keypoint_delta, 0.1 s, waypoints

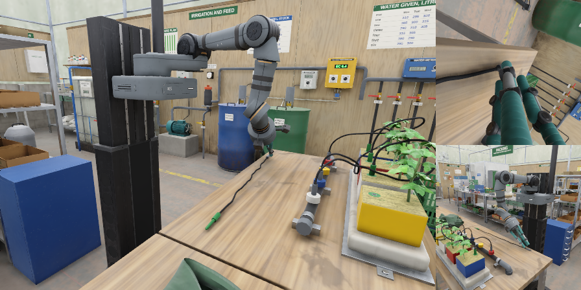R 223 282 989, 31 67 68, -65 -37 67, 24. Base. Camera 320, 1 25 97, 100 -2 0

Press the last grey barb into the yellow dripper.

R502515512501502498501503499 B500500500
